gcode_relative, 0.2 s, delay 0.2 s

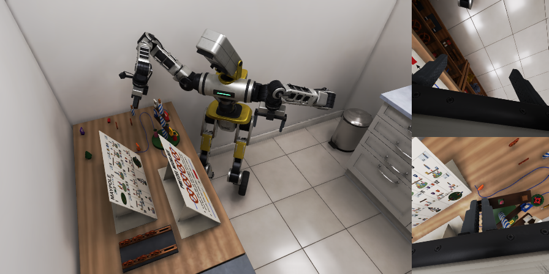R 345 -403 334, 12 -33 -94, -94 -34 -1, 7. L 299 260 314, 0 0 -100, 0 100 0, 110. Base. Camera 1223 244 1147, -67 -21 -72, -29 96 -1

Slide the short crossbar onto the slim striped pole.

T1 G91 G1 X-23.0 Y34.4 Z8.0 A-0.2 B0.0 C8.1 S0.2
